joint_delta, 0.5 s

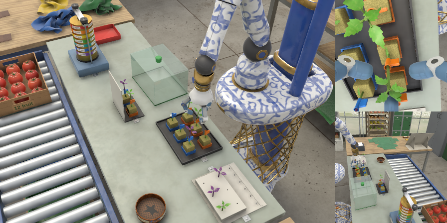R joints 15 14 31 139 -16 28 -108, 356 69 109, 3 0 -100, -73 68 -2, 47, tips 0 -32 132, 27 16 133, -27 16 133. Torso joints 545. Base. Camera 909 907 1105, -32 -64 -70, -90 44 0

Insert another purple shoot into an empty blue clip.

R431476550368551658656501t500500500i500501499m500500500 B500500500
